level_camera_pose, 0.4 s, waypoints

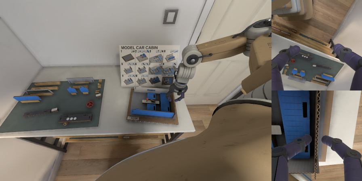R 234 559 369, 4 100 0, 99 -4 -10, 17, tips 0 -17 146, 0 16 147. L -340 147 -90, -1 100 0, -87 -1 -49, 60, tips 0 39 146, 0 -38 146. Base. Head -31 52. Camera 650, 0 78 62, 100 0 0
R559640342504600500599496490017t500500500i500500500 L415537227499600500413499451060t500500500i500500500 B500500500 E500500

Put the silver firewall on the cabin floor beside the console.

R559627343504600500599496490017t500499500
